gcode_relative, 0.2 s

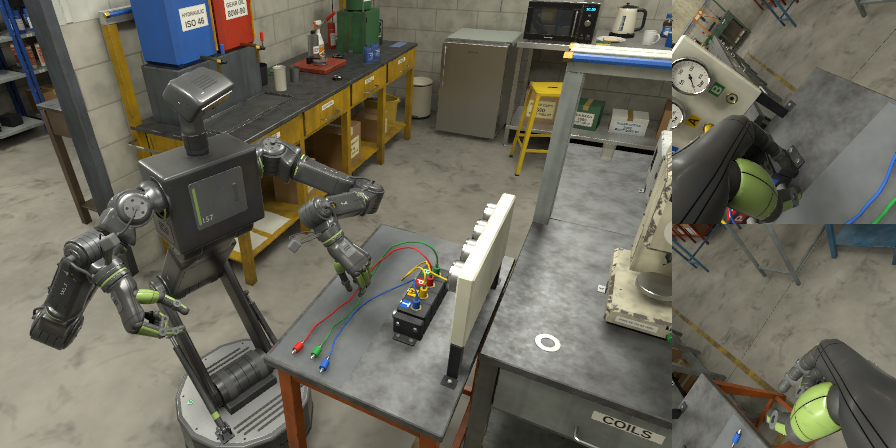R 442 -300 285, 39 77 -51, 64 -62 -45, 10, tips 15 29 125, 15 65 125, 7 43 74, -10 40 66, -21 39 59. L 507 119 149, 6 12 -99, -99 -10 -8, 11, tips 15 -29 124, 15 -64 125, 6 -44 74, -10 -40 66, -22 -39 60. Base. Camera 1182 -529 947, -63 56 -54, 68 74 -3

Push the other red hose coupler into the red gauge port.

T1 G91 G1 X0.0 Y0.0 Z0.0 A0.0 B0.0 C0.0 S9.3
T2 G91 G1 X-17.5 Y-27.8 Z-14.5 A-10.9 B-1.1 C2.3 S10.9
